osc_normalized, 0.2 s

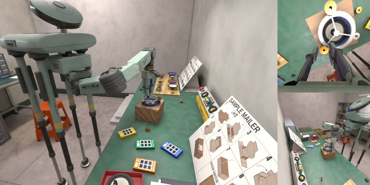R 551 259 159, 0 0 -100, -26 -97 0, 33. Base. Camera 947 -542 533, -47 79 -40, 87 50 -2

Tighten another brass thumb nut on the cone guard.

[0.001, 0.000, -0.002, 0.002, 0.001, 0.645, 0.44, 0.000, 0.000, 0.000]
